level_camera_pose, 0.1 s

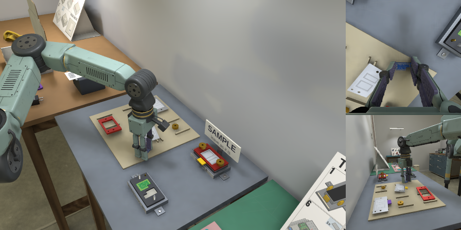R -84 648 687, 0 100 0, -47 0 -88, 37. Base. Camera 673, 1 59 80, 100 -1 0
R479662422500600500453500412037 B500500500

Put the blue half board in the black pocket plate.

R479656420500600500450500413027
